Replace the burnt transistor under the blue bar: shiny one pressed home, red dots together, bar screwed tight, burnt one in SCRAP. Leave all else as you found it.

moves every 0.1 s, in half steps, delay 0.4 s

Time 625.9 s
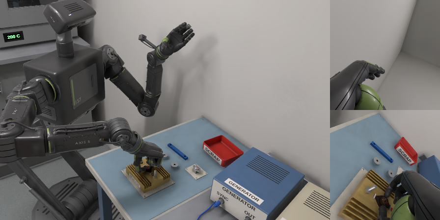C530 R494676450506599492580501560010t518529609i518563610m506545563r490543556l478542551e402623413 L510586530503467406433570474096t515512623i521394624m504394625r487393622l472396602e486694586

R501496502
R499496503
hold
hold
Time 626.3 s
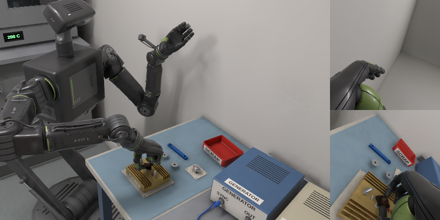C530 R494673450506599491580500560010t517529608i518564610m506545563r490543556l478542551e402622413 L510586530503467406433570474096t515512623i521394624m504394625r487393622l472396602e486694586

hold
R498478501t502523484i506474481
R502456504499502498500t501519487i504477485
R523442515503512494500t501516489i504480487
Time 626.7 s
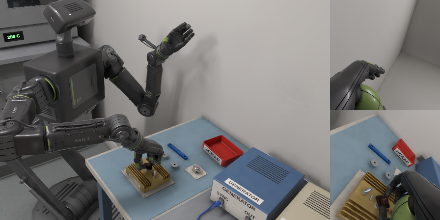C530 R494673450506599492580500560010t517529608i518564610m506545563r490543556l478542551e402622413 L510586530503467406433570474096t515512623i521394624m504394625r487393622l472396602e486694586

R548444527507524487500t501514490i504482488e527468513
R572458539509534482500t500512491i503483489
R585476546509542478500t500511492i503484490
R590486548509544475500t500511493
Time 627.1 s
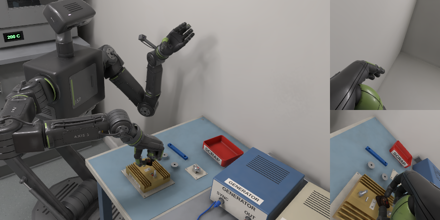C530 R496665451508599492582498558010t517529608i518564610m506545563r490543556l478542551e403619414 L510586530503467406433570474096t515512623i521394624m504394625r487393622l472396602e486694586

R589490551511544474500t500510494i503485491
R592496551512544476500t500509494
R592502551512544480500
R594510550512544489500t500509495
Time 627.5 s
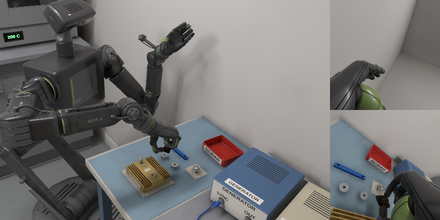C530 R514659460521598495593482532010t517529607i517564610m506545563r490543556l478542551e414613419 L510586530503467406433570474096t515512623i521394624m504394625r487393622l472396602e486694586

R595516548514544497500e603516577
R593522549517544502500e598514589
R589528546515542503500
R588530544513540504500
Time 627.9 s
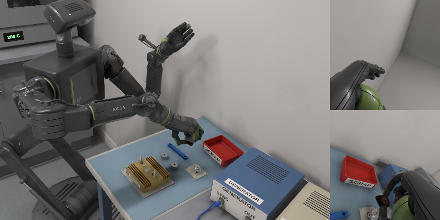C530 R532659469531595495595469503011t517529607i520564610m506545563r490543556l478542551e427614425 L510586530503467406433570473096t515512623i521394624m504394625r487393622l472396602e486694586

R582530541513538504500
R561524531513530502500
R540516520507520501500
R518508509503512501500t501509495i500486491
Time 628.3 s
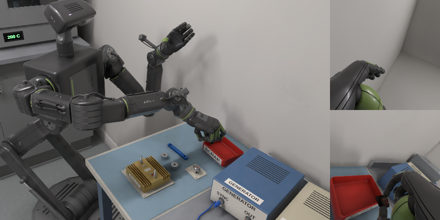C530 R554666481527596497590474467011t517529607i520563610m506545563r490543556l478542551e453619449 L510586531503467406433570473096t515512623i521394624m504394625r487393622l472396602e486694586

hold
Ri501486492
hold
hold
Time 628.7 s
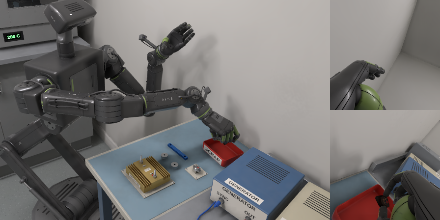C530 R564669486525597499585478451011t517529607i520563610m506545563r490543556l478542551e460624463 L511586531503467406433569473096t515512623i521394624m504394625r487393622l472396602e486694586

hold
hold
R496498497
hold
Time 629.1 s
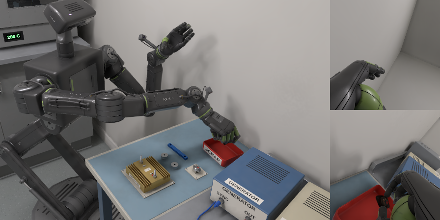C530 R564670486525597499584478450011t517528608i518563609m506545563r490543556l478542551e461625465 L510586531503467406433570473096t515512623i521394624m504394625r487393622l472396602e486694586

hold
hold
R495512503501498497500e501518493
R491528505e501534488
R492540502e503548492
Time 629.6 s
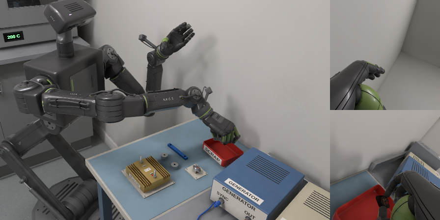C530 R564670486525597499584478450011t517528608i518563609m506545563r490543556l478542551e461625465 L510586531503467406433570473096t515512623i521394624m504394625r487393622l472396602e486694586

R496542500e503548496
R497538499
R497532499t500507497i501490495
R497516499t500502499i500496498
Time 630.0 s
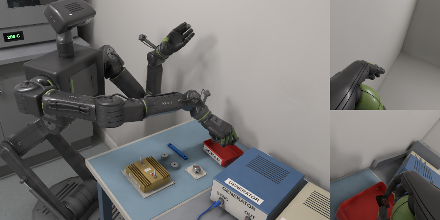C530 R563674487526597499584477451011t517528608i518563609m506545563r490543556l478542551e461628463 L510586531503467406433570473096t515512623i521394624m504394625r487393622l472396602e486694586

Rt500499500i500501500
Rt500496500i500504500
Rt499494501i500506500
Rt499489500i499514499m500499505r500498504l500498504
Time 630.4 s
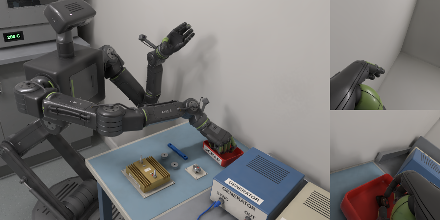C530 R563682487526597500584477451011t517528608i518563609m506545563r490543556l478542551e461636463 L510586531503467406433570473096t515512623i521394624m504394625r487393622l472396602e486694586

Rt498492499i499511499m500498507l500499503
Ri499507499m500498507r500498507l501498506
Rt500499499m500500506l501500503
Rm500500504r500500502l500500503
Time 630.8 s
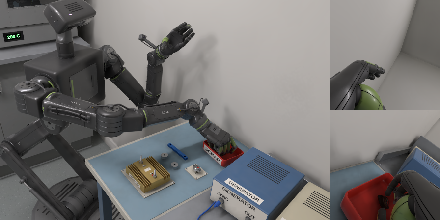C530 R563682486526597500584477451020t517522608i517570609m506545564r490543556l478542551e461636463 L510586531503467406433570473096t515512623i521394624m504394625r487393622l472396602e486694586

Rm500500503r500500502l500500502
Rm500500502r500500502
hold
Rr500500502l501500501
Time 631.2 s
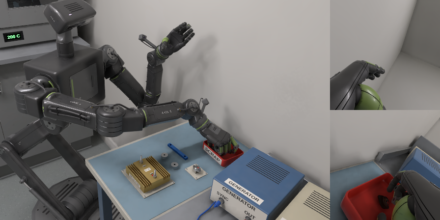C530 R563682487526597500584477451028t516517607i516577608m506544572r490541563l478540557e461636463 L510586531503467406433570473096t515512623i521394624m504394625r487393622l472396602e486694586

hold
R497494499r500499501
R497480499l500499501
R497460499
R497438499
R497426499
R497436499
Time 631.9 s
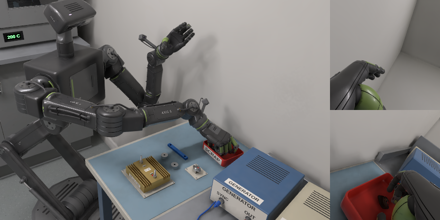C530 R563682487526597500584477451028t516517607i516577608m506544574r490540566l479540559e461635463 L510586531503467406433570473096t515512623i521394624m504394625r487393622l472396602e486694586

R497454499
R498474501
Re500488504
hold
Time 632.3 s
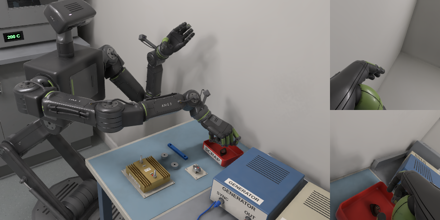C530 R563669486526597499584477451028t516517607i516577608m506544574r490540566l478539560e461629463 L510586531503467406433570473096t515512623i521394624m504394625r487393622l472396602e486694586

hold
hold
Rt501499503i500503505m500500504
Rt502491512i501512514m499504522
